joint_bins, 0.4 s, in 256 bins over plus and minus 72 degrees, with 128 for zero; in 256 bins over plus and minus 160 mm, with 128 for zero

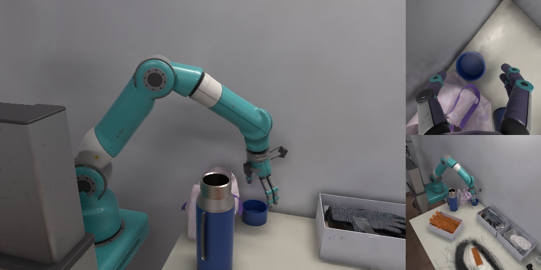R joints 69 30 95 3 55 43, 271 -400 104, 27 -8 -96, -71 -69 -14, 92, tips 0 -54 122, 10 52 123, -10 53 124. Torso joints 438. Camera -531 -458 566, 90 26 -35, 27 -96 0

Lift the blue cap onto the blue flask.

127 129 130 130 125 129 222 128 128 128 128 128 128 128 128 128 128
